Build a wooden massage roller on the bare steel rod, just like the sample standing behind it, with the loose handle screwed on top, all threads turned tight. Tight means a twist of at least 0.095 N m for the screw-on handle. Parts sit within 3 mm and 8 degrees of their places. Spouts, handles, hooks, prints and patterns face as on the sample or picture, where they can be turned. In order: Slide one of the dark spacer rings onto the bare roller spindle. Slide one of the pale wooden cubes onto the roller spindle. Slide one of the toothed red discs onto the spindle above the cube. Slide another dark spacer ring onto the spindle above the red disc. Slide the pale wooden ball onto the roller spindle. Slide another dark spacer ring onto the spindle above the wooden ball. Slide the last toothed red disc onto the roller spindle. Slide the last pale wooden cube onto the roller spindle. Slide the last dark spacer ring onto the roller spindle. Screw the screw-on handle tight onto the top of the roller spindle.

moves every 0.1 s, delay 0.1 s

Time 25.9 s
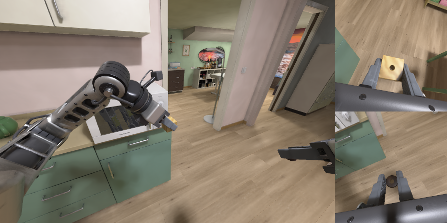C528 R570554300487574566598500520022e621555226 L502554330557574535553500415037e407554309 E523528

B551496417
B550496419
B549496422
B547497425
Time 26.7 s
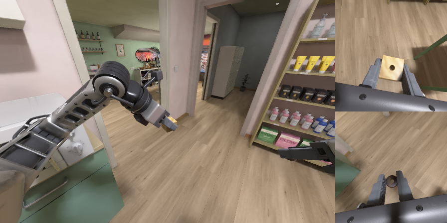C528 R570554300487574566598500520022e621555226 L502554330557574535553500415037e408554311 E523528

B533498447
B530499453
B526499459
R499500500 L499500500 B522499465
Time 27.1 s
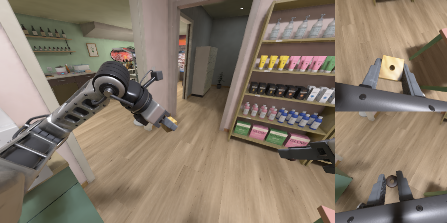C528 R570554300487574566598500520022e621555225 L502554330557574535553500415037e409554312 E523528

B518499471
B514500478
B509500485
R499499501 L498499500 B505500491
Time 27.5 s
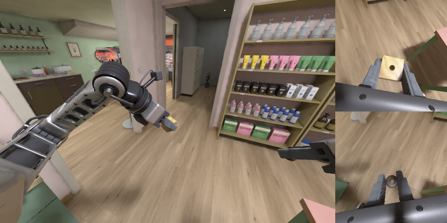C528 R570554300487574566598500520022e622555225 L502554330557574535553500415037e410554314 E523528

R499499500 B503500497
B506500500
B514500501
B523500500
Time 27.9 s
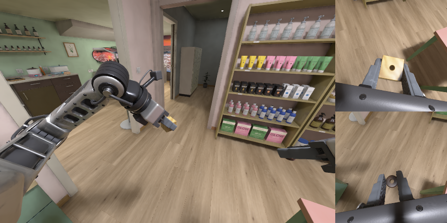C527 R570554300487574566598499520022e622555225 L501554330557574536553500415037e410554314 E523528

B530500500
B537500500
B544500500
B550500500
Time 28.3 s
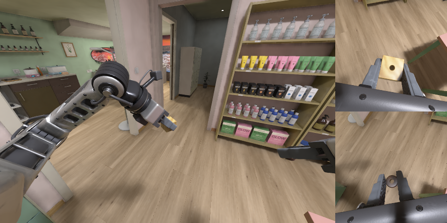C527 R570554300487574566598500520022e621555224 L501554330557574536553500415037e410554313 E523528

L501501501 B555500500
B560500500
B564500499
B567500499
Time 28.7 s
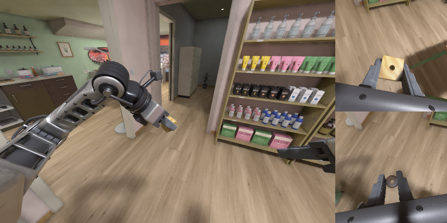C527 R570554300487574566598500520022e621555222 L501554330557574536553500415037e409554311 E523528

B570500500
B571500500
B572500500
B572500500
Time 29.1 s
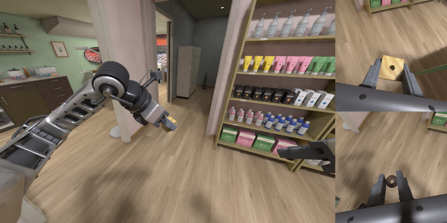C528 R570554300487574566598500520022e620555222 L501554330557574535553500415037e409554311 E523528

B571500500
B568500500
B565500500
B562500500
